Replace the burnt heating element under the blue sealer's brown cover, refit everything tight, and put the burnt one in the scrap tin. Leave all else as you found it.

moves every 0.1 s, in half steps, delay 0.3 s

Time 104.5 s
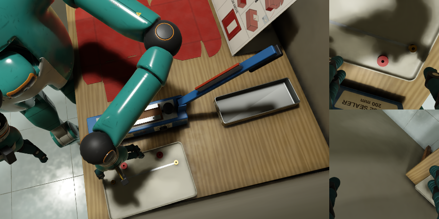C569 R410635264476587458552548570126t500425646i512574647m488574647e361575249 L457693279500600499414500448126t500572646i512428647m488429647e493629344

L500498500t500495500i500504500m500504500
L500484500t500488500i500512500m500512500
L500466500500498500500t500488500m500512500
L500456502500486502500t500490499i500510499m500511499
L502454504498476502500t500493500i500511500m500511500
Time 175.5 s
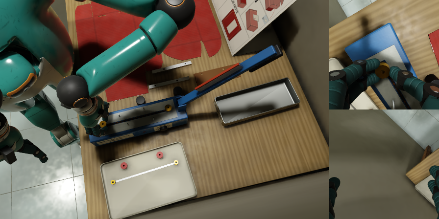C569 R410635264476587458552548570126t500425646i512574647m488574647e361575249 L443684309500600500520500598012t500515645i512486646m488487646e501616357

L498500498500388502500m500507498
L498498498500388502500
L498500496500390500500i500506498
L498500496500390500500t500491496
L500498496498388502500
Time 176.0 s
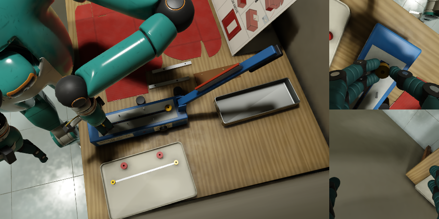C569 R410635264476587458552548570126t500425646i512574647m488574647e361575249 L443684309500600500426500567011t500515645i512486646m488486646e501619356

L500500496498388502500
L500500496500388500500e498508500
L502500496500388500500
L502500498500388500500
L502500498500388502500
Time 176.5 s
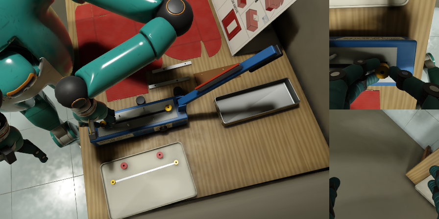C569 R410635264476587458552548570126t500425646i512574647m488574647e361575249 L443684308500600500408500461011t500514645i512486646m488486646e500624357

L502500498500388502500
L504500498500390500500
L502500500500390500500
L502500500500388500500e500510502
L502500500500388500500
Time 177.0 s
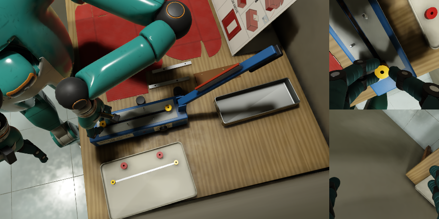C569 R410635264476587458552548570126t500425646i512574647m488574647e361575249 L443684308500600500477500403011t500514645i512486646m488486647e500627357

L502498500498388500500
L502500502498388500500
L502500502500388502500t500493497
L502500502500388502500t500492497i500507497m500508497
L500500502500388500500t500495498i500504498m500505498
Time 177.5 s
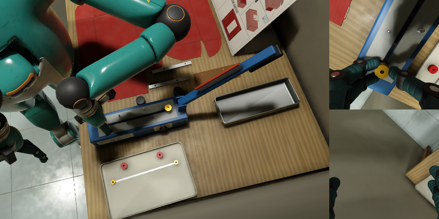C569 R410635264476587458552548570126t500425646i512574647m488574647e361575249 L444684308500600499572500430011t500514645i512486646m488486647e499630358

L500500502500390500500i500505498m500506498e498512500
L500500502500396500500t500496499i500503499m500504499
L500500500500432500500t500498500i500501500m500501500
L500500500500480500500t500501500i500499500m500499500
L502500500500540500500t500502500i500498500m500498500
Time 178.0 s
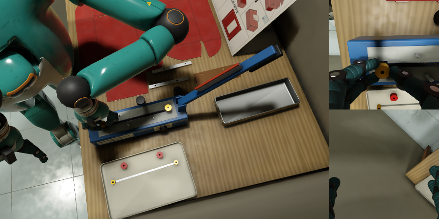C569 R410635264476587458552548570126t500425646i512574647m488574647e361575249 L444684309500600500594500535012t500515645i512486646m488486646e498636359

L502500498500586500500t500503500i500497500m500497500
L500500498500608500500t500504500i500496500m500496500
L500500498500612498500t500502500m500496500
L500500498500612498500
L498500498500610500500t500501500m500498500
